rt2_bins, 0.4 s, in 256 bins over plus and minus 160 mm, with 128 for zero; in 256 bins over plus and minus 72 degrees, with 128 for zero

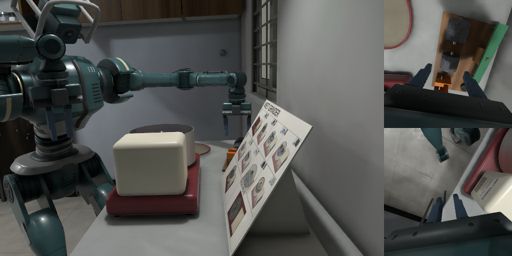R 325 -179 229, -1 1 -100, 26 97 1, 26. L 458 466 112, 0 -1 -100, 92 40 0, 76. Base. Camera 1026 -546 379, -61 77 -20, 79 61 -5

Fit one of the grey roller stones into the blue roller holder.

0 128 128 128 128 128 128 194 129 129 118 128 128 128 78 128 128 128
